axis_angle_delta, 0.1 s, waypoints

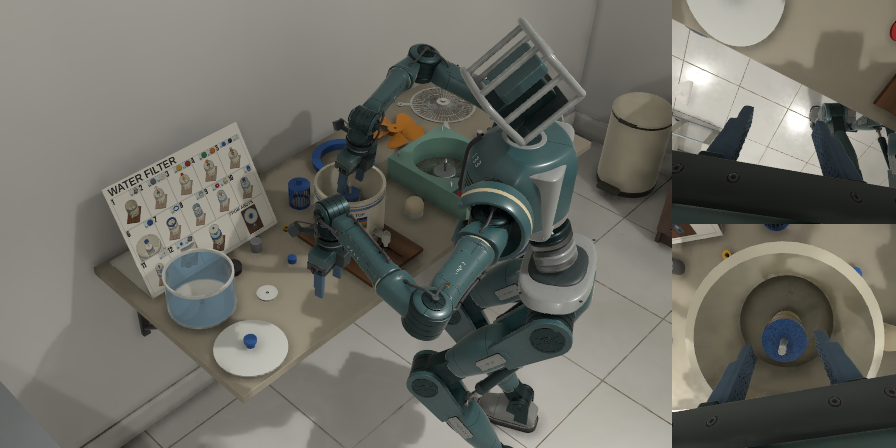R 444 8 905, 16 -5 -99, -34 -94 -1, 64. L 365 386 917, 4 0 -100, -21 -98 -1, 64. Base. Camera -133 1730 2297, 26 -72 -64, -94 -34 0

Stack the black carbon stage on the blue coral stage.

right position: -0.8 -3.2 6.1; rotation: -0.42 0.35 -0.84 0.7
left position: 8.4 -3.8 -3.1; rotation: 0.02 -0.42 0.91 11.2
base: 0.0 0.0 0.0
